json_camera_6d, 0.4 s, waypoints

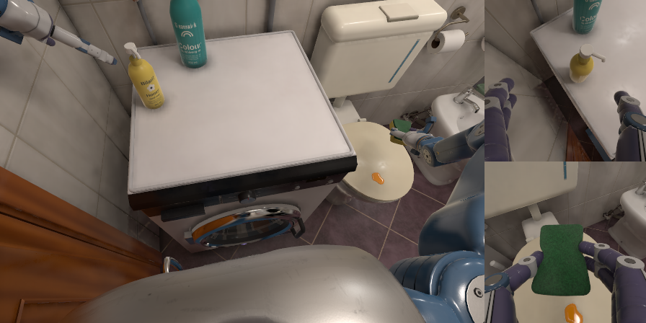R 608 -111 885, 17 -37 91, 97 20 -11, 45, tips 0 -35 145, 12 25 146, -12 28 147. L -337 -235 484, 16 -3 99, 91 39 -13, 126, tips 0 75 145, 12 -74 147, -12 -74 147. Camera 1385, 0 -49 -87
{"right": {"position": [0.608, -0.111, 0.885], "rotation": [0.142, -0.909, -0.393, 0.975, 0.198, -0.105], "gripper": 0.045, "thumb": [0.000, -0.035, 0.145], "index": [0.012, 0.025, 0.146], "middle": [-0.012, 0.028, 0.147]}, "left": {"position": [-0.337, -0.235, 0.484], "rotation": [0.381, -0.920, -0.089, 0.911, 0.390, -0.134], "gripper": 0.126, "thumb": [0.000, 0.075, 0.145], "index": [0.012, -0.074, 0.147], "middle": [-0.012, -0.074, 0.147]}}

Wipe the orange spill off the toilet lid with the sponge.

{"right": {"position": [0.608, -0.092, 0.917], "rotation": [0.142, -0.909, -0.393, 0.975, 0.198, -0.105], "gripper": 0.030, "thumb": [0.000, -0.031, 0.145], "index": [0.012, 0.023, 0.146], "middle": [-0.012, 0.023, 0.146]}, "left": {"position": [-0.337, -0.236, 0.484], "rotation": [0.380, -0.921, -0.090, 0.912, 0.389, -0.133], "gripper": 0.126, "thumb": [0.000, 0.075, 0.145], "index": [0.012, -0.074, 0.147], "middle": [-0.012, -0.074, 0.147]}}
